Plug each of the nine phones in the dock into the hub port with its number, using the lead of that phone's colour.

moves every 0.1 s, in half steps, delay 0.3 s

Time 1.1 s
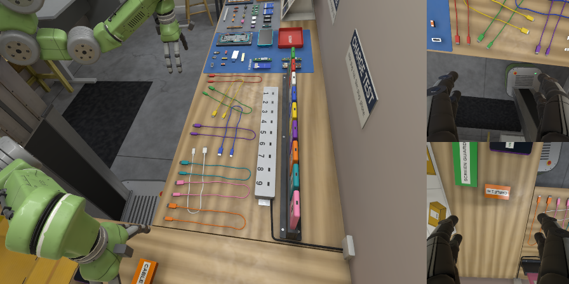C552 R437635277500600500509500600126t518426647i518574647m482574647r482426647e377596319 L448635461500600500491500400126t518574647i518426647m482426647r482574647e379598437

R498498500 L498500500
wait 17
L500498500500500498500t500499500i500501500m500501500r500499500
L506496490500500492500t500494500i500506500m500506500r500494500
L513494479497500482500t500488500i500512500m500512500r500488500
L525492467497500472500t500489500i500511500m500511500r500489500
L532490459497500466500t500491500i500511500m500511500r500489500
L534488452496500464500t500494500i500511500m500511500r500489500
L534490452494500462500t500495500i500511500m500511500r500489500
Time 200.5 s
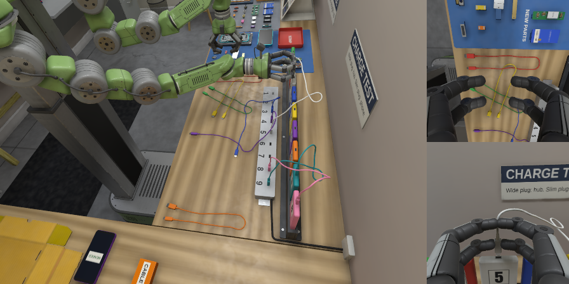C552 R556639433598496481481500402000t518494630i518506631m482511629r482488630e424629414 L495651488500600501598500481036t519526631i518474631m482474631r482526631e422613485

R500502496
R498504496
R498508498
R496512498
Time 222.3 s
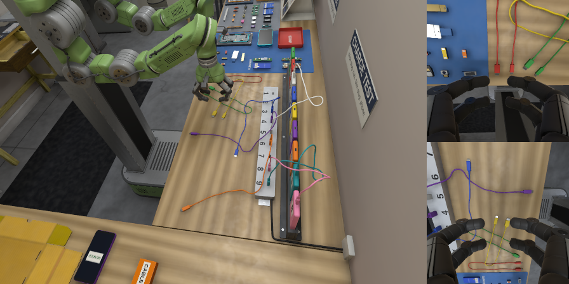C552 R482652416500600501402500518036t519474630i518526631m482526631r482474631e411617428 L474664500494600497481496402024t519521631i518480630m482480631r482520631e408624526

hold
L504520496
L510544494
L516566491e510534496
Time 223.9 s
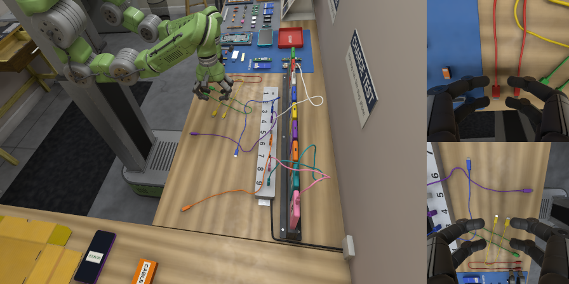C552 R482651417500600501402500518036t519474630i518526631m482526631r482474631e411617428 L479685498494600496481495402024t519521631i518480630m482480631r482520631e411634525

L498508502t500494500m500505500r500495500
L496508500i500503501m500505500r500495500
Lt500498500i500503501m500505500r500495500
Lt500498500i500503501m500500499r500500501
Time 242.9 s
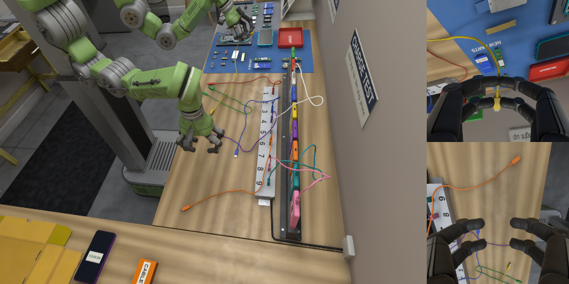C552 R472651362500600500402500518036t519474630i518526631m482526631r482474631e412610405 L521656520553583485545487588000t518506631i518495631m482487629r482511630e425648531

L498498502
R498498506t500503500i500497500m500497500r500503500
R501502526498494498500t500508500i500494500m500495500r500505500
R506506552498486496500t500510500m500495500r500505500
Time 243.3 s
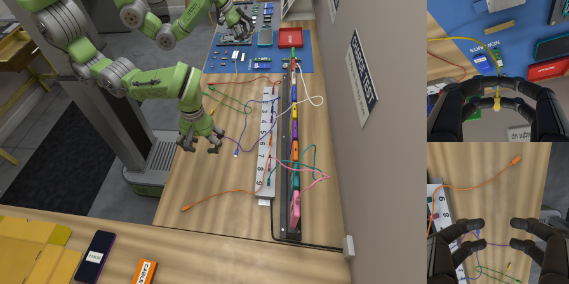C552 R472652361500600500402500518036t519474630i518526631m482526631r482474631e412610405 L522657521555582485544487589000t518506631i518495631m482487629r482511630e424649531

R509510580498476496500t500503500i500494500m500495500r500505500
R512514600498468494500t500501500i500495500m500495500r500505500
R515516609498460494500m500495500r500505500
R515516611498456494500t500502500
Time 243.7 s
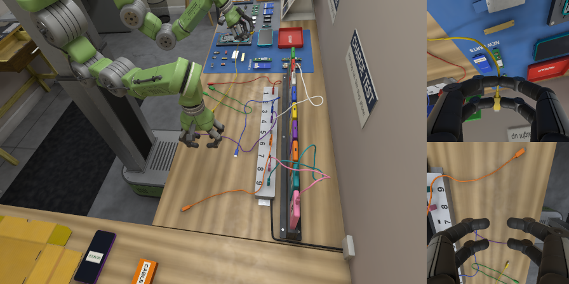C552 R473653369502600499401502511022t519482631i518521631m482521631r482478631e411612409 L522656521555582485544487589000t518506631i518495631m482487629r482511630e424649531

R515516611498454494500t500500499i500496498m500497498r500503498
R515518611496454494500t500506496i500488494m500489494r500511494
R515518611496454494500t500501500i500498499m500498499r500502499
R515516609496454494500t500505498i500494497m500493497r500507497
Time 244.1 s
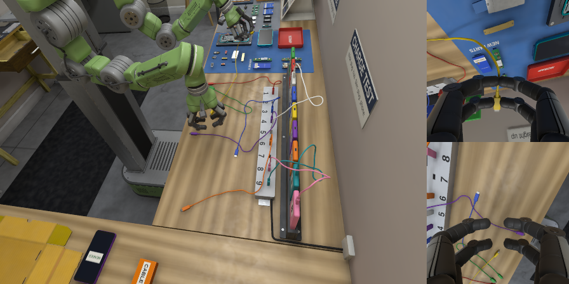C552 R476656392507600498402506481018t519483631i518516631m482516631r482484631e405618420 L521656521555582485544487589000t518506631i518495631m482487629r482511630e424649531

R515516609496454494500t500498502i500507503m500506503r500495503
R515518609496454494500r500495503
R513518610494454494500i500506503m500506503
R515518609494454494500
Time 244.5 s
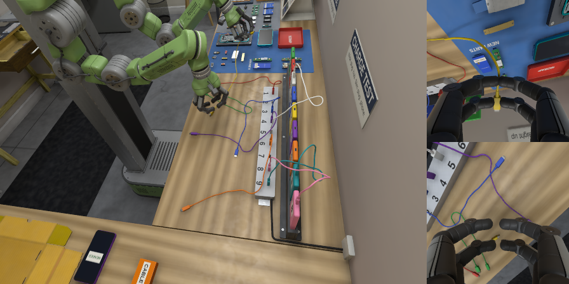C552 R480660415512599497414508449007t519487628i518509628m482510627r482490627e401622429 L522656521555582485544487589000t518506631i518495631m482487629r482511630e424649531

R515520609494454494500
R515522609494456494500
R515524607494456496500
R515524607494456496500
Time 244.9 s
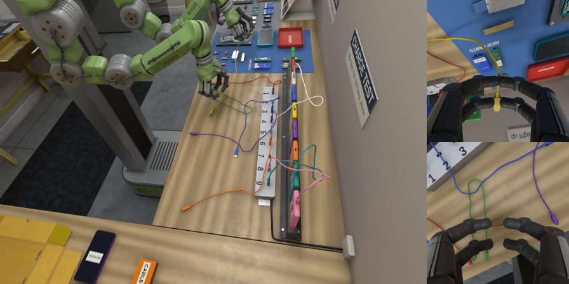C552 R483664439516599496437508423016t519484630i518516631m482516630r482485630e399625435 L522656521555582485544487589000t518506631i518495631m482487629r482511630e424649531

R515526607494458496500
R515528605494462494500
R514538597494468494500
R512548586496476494500
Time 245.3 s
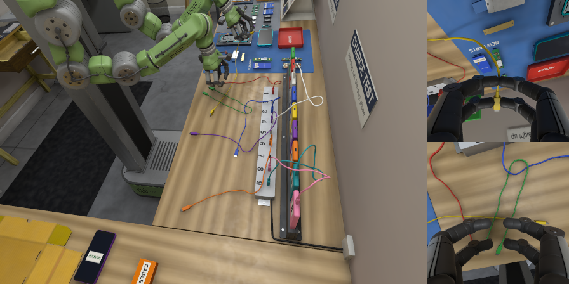C552 R486669459520598496461504408016t519484630i518516631m482516630r482484631e402627442 L522656521555582485544487589000t518506631i518495631m482487629r482511630e424649531

R506550554498484496500
R503546522500490498500
R500528502
hold
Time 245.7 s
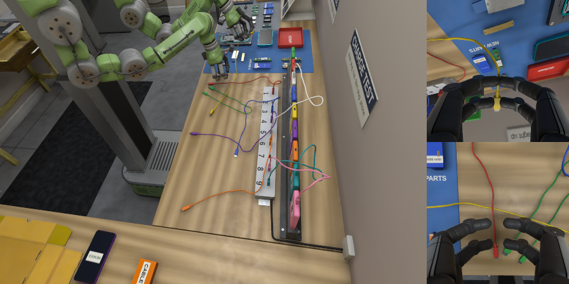C552 R489678482524597496486500401016t519484630i518516631m482516630r482484631e406629450 L522657522555582485544487589000t518506631i518495631m482487629r482511630e424649531

R498500496
hold
hold
hold
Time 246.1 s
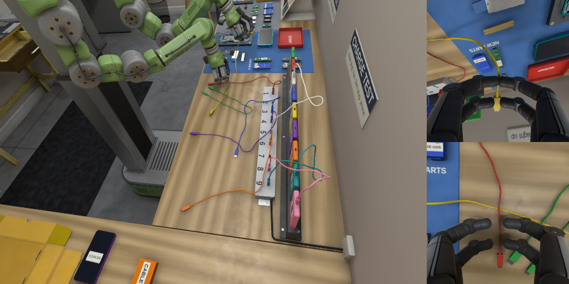C552 R490683483524597497489500401016t519484630i518516631m482516630r482484631e406632450 L522657521555582485544487589000t518506631i518495631m482487629r482511630e424649531

hold
R498498494
hold
hold
hold
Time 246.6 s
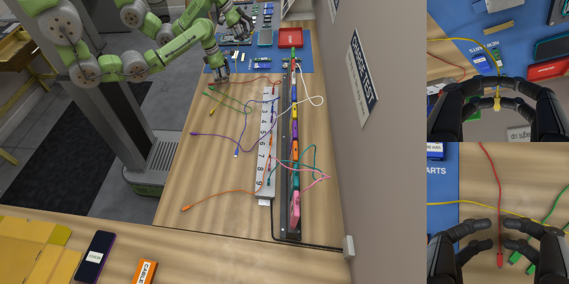C552 R490683483524597497489500401016t519484630i518516631m482516630r482484631e406632450 L522657521555582485544487589000t518506631i518495631m482487629r482511630e424649531

R498516498500500498500
R498530496
R498534496
R498526496t500504500i500497500m500497500r500503500
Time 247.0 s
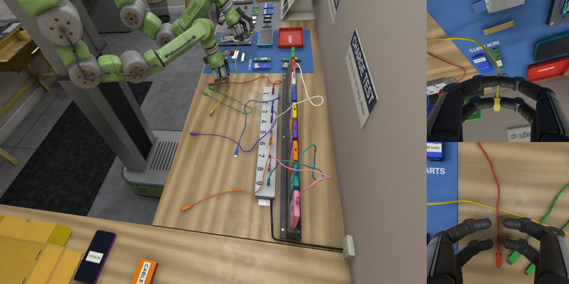C552 R490684483524597497489500401016t519484630i518516631m482516630r482484631e406632450 L522657521555582485544487589000t518506631i518495631m482487629r482511630e424649531

R498518498t500506500i500495500m500495500r500505500
Ri500495500m500495500r500505500
Rt500504500i500495500m500496501r500504501
Rt500503500i500495500m500496501r500504501
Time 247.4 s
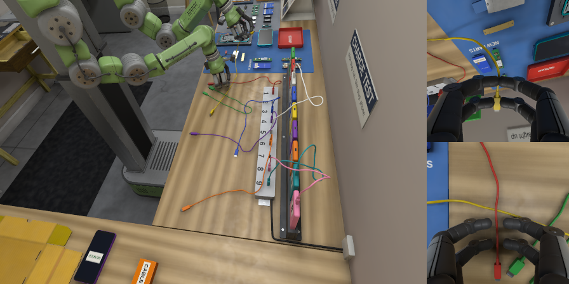C552 R490690482525597497489500401013t519486630i518514631m482515630r482486630e405634450 L522657521555582485544487589000t518506630i518495631m482487629r482511630e424649531

Rt500503500i500495500m500496501r500504501
R498506498t500503500i500495500m500496501r500504501
Rt500504500i500495499m500495500r500505500
Rt500504500i500494499m500495500r500505500
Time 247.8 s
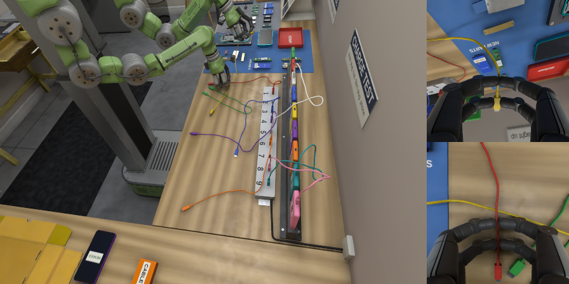C552 R490690482525597497489500401001t519491630i518508631m482509630r482491630e405634450 L521656521555582485544487589000t518506630i518495631m482487629r482511630e424649531

Rt500505500i500494499m500495500r500505500
Rt500505499m500499500r500501500
Rt500506498
Rt500503497i500494496m500496498r500504498
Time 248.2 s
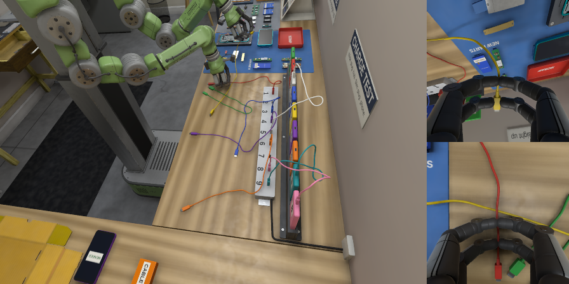C552 R490690482525597497489500401000t519494632i518506632m482508631r482493631e405634450 L521656521555582485544487589000t518506630i518495631m482487629r482511630e424649531

Rt500505495i500490493m500492496r500508496
Rt500507494i500487491m500489495r500511495
Rm500489495r500511495
Rr500511495
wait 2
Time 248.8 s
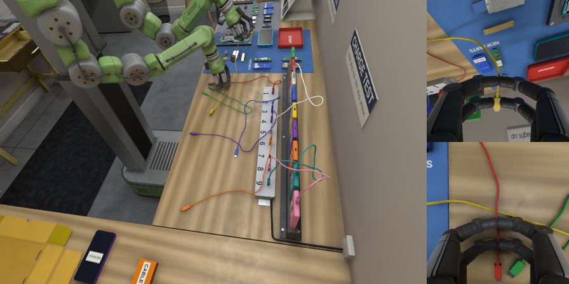C552 R490690482525597497489500401000t519494631i518505632m482507630r482493630e405634450 L521656521555582485544487589000t518506630i518495631m482487629r482511630e424649531

R498494502500504500500
R498486508500510500500
R501482514500520500500m500490494
R499488518500526500500
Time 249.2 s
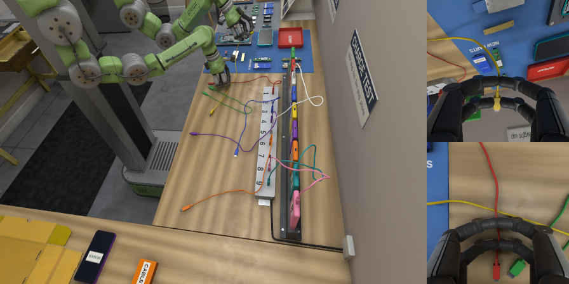C552 R490690482525597497489500401000t519495631i518505632m482507630r482493630e405634450 L521656521555582485544487589000t518506630i518495631m482487629r482511630e424649531

R499496520500528500500
R501502516500526500500
R501508512500520500500
R498510508500514498500
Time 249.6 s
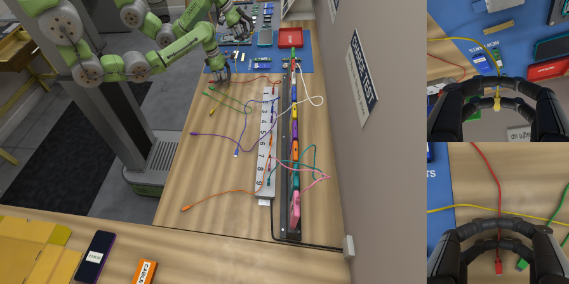C552 R490688485524597494476500403000t519495631i518505632m482507631r482494631e407633452 L522657521555582485544487589000t518506630i518495631m482487629r482511630e424649531

R498508504500508500500
R498500500
hold
hold
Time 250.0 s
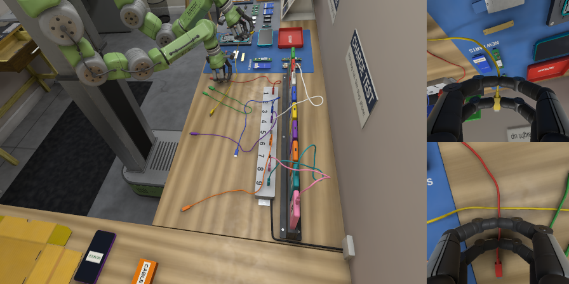C552 R490690488523597490461500408000t519495631i518505632m482507631r482494631e409633455 L522657522555582485544487589000t518506630i518495631m482487629r482511630e424649531

hold
R498502498r500510494
R498506498t500499498i500497496m500498497r500502497
Rt500485501i500514500m500514501r500486501
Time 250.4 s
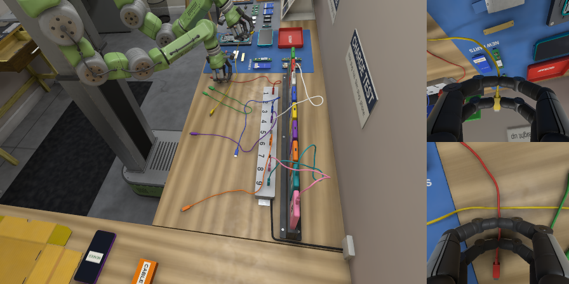C552 R490690488522597490460500408000t519495631i518505632m482507631r482494631e410632455 L522657521555582485544487589000t518506630i518495631m482487629r482511630e424649531

R498506498t500475502i500526500m500524501r500475501
Rt500476503i500526502m500526502r500473502
Rm500523501r500476501
Rt500495500i500507500m500518502r500482502
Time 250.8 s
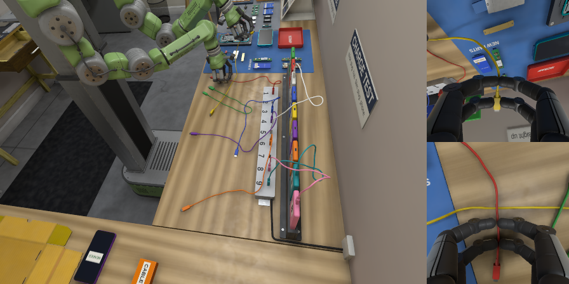C552 R490690488522597490460500408010t519486632i518511631m482512630r482488630e410633455 L521656521555582485544487589000t518506630i518495631m482487629r482511630e424649531

R498506498i500504501m500515503r500485503
R498502498t500497504i500508508m500519510r500481510
R496494498t500495507i500507509m500518512r500482512
R496478496m500515511r500485511
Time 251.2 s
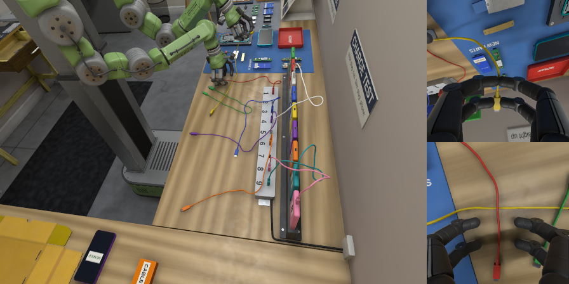C552 R491690488522597490460500408050t519466633i518532632m482535630r482465630e410632455 L521656521555582485544487589000t518506630i518495631m482487629r482511630e424649531

R494462496m500510507r500492506
R486432503502500504500m500499503r500501503
R472420511507500514500m500488499r500512499
R457458518511500524500t500498501m500487498r500513498
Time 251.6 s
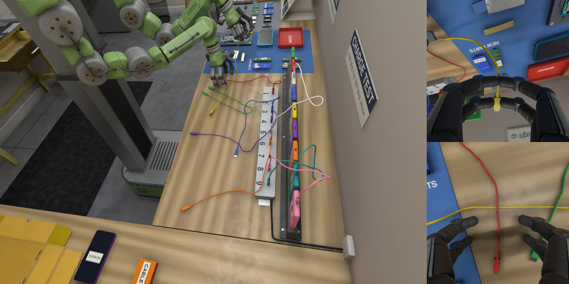C552 R490686488522597490460500408062t519462640i518540641m482553642r482446643e410631455 L521657521555582485544487589000t518506630i518495631m482487629r482511630e424649531

R451508520511500528500m500490498r500510498
R465538514509500522500
R484542507507500512500m500498499r500502499
R494530500502500506500
